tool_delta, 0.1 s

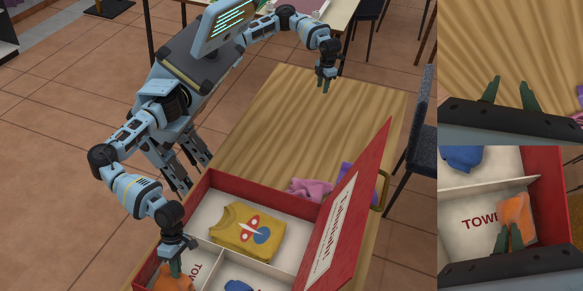R -133 1176 697, 7 92 -38, -41 -32 -85, 8. L 478 1084 1592, 1 100 0, 33 0 -94, 43. Base. Camera 2056, 0 67 74, 100 0 0

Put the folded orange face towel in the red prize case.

R500484503501501500497 L500500500 B500500500
